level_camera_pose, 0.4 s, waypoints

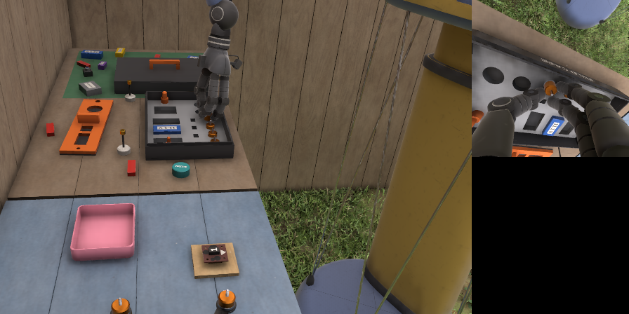R -40 567 1163, -12 97 -23, 50 -14 -85, 9, tips 0 -19 176, 15 19 179, -15 5 176. Base. Camera 1412, 4 52 85, 100 -7 0
R490642541488597477550486415009t500500500i500500500m500500500 B500500500

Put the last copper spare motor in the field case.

R490642541488596477550486415016t500496500i500504500m500504500
